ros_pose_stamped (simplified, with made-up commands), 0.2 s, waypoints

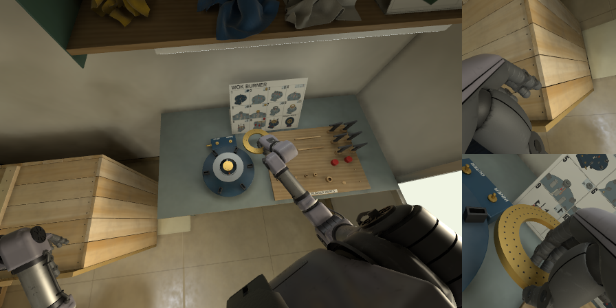R 410 -349 127, -1 -2 -100, 99 -14 -1, 22, tips 15 29 124, 22 67 126, 5 66 126, -12 43 56, -28 40 50. L 410 524 292, -54 21 -81, -84 -13 52, 96, tips 15 12 123, 26 -105 124, 5 -106 125, -16 -106 122, -40 -102 103. Base. Camera 207 -29 943, 31 -19 -93, -53 -85 0
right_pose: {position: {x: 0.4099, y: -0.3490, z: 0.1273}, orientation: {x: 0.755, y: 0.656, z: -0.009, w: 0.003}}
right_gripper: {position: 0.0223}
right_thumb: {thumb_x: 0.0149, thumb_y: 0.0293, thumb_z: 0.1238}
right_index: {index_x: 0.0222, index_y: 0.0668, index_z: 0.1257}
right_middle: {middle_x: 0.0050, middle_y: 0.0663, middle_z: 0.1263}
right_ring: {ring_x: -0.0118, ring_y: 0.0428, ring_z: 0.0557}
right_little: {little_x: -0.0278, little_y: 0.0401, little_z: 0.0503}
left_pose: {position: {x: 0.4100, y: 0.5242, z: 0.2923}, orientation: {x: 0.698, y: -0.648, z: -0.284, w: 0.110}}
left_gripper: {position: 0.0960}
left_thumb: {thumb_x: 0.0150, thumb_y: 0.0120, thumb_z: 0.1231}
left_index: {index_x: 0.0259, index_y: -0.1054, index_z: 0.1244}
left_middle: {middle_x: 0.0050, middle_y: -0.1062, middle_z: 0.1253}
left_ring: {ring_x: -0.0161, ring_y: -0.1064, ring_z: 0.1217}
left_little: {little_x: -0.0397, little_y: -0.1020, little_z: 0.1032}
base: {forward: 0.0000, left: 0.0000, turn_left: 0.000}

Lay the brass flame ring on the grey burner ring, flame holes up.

right_pose: {position: {x: 0.4220, y: -0.3074, z: 0.1403}, orientation: {x: 0.642, y: 0.766, z: -0.004, w: 0.003}}
right_gripper: {position: 0.0076}
right_thumb: {thumb_x: 0.0208, thumb_y: 0.0720, thumb_z: 0.1009}
right_index: {index_x: 0.0202, index_y: 0.0408, index_z: 0.1156}
right_middle: {middle_x: 0.0050, middle_y: 0.0410, middle_z: 0.1134}
right_ring: {ring_x: -0.0116, ring_y: 0.0424, ring_z: 0.0560}
right_little: {little_x: -0.0273, little_y: 0.0394, little_z: 0.0508}
left_pose: {position: {x: 0.4103, y: 0.5240, z: 0.2923}, orientation: {x: 0.698, y: -0.648, z: -0.284, w: 0.110}}
base: {forward: 0.0000, left: 0.0001, turn_left: 0.000}
